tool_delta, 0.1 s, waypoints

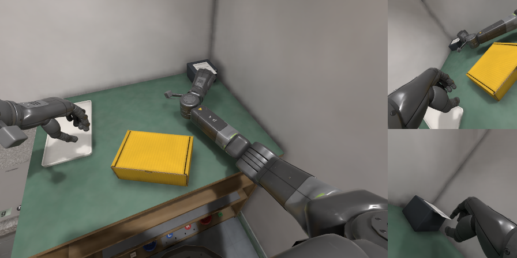R 59 453 691, 31 57 76, 21 -82 53, 12, tips 15 28 124, 15 65 125, 6 44 74, -10 40 66, -22 39 60. L -295 361 301, 7 99 15, -41 16 -90, 21, tips 15 -29 125, 21 -65 125, 4 -64 125, -12 -65 122, -27 -67 109. Base. Head -19 46. Camera 1372, 1 75 66, 100 -2 0

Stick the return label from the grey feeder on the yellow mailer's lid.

R501502503501500500499t500501500i500499500m500500500r500501500l500500500 L501500500500500500499t500500499i500500500m500500500r500500500l500500500 B500500500 E502500
